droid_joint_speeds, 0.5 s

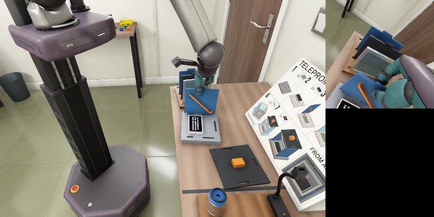R joints -26 68 -5 82 -124 -53 38, 450 284 139, 0 0 -100, -53 85 0, 0, tips 15 38 124, 22 53 125, 9 53 124, -9 40 61, -20 38 55. Torso joints 878. Base. Camera 767 -311 592, -51 59 -63, 78 63 -4

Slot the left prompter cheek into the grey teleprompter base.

[0.01, 0.07, 0.00, -0.05, 0.02, 0.01, -0.03, 1.00, 0.000, 0.000, 0.000, 0.000, 0.000, 0.000, 0.000, 0.000, 0.000, 0.000, 0.000, 0.000, 0.000, 0.000, 0.000, -0.001, 0.000, 0.000, 0.000]
